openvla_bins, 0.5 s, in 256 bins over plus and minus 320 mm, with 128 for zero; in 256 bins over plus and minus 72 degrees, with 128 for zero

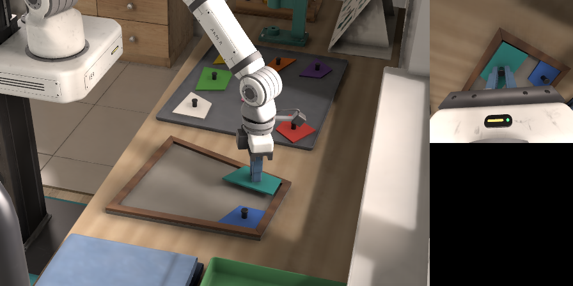R 91 68 1578, -1 83 56, 13 56 -82, 14. Base. Camera 984, 1 -83 -56

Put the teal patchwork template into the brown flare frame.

128 129 129 128 128 128 0 128 128 128
